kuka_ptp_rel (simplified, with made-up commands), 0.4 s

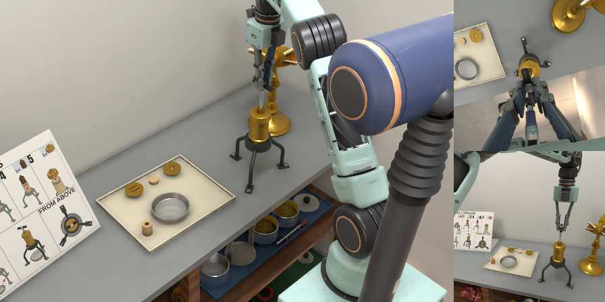R joints 14 37 -20 65 12 81 -33, 562 -248 326, -1 1 -100, 1 -100 -1, 17. Torso joints 410. Base. Camera -318 709 1145, 56 -53 -64, -67 -74 2

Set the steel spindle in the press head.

PTP_REL {A1 -0.06, A2 0.15, A3 0.12, A4 1.41, A5 0.04, A6 -1.55, A7 -0.14}
GRIP(7.5)
